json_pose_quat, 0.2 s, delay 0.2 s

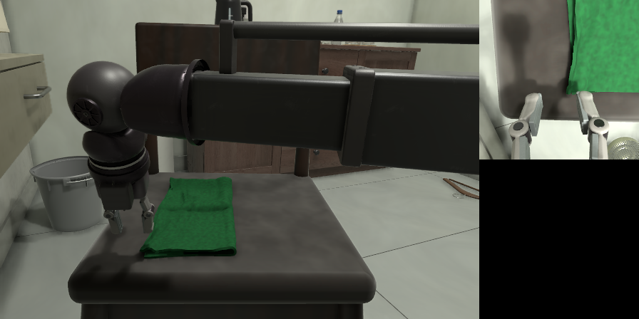R 556 535 519, 29 -11 -95, -37 -93 0, 30. Camera 135 590 755, 84 -44 -32, -46 -89 3
{"arm": {"position": [0.556, 0.535, 0.519], "rotation": [0.027, 0.970, -0.185, 0.153], "gripper": 0.030}}

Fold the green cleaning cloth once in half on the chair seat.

{"arm": {"position": [0.556, 0.535, 0.567], "rotation": [0.027, 0.971, -0.186, 0.150]}}
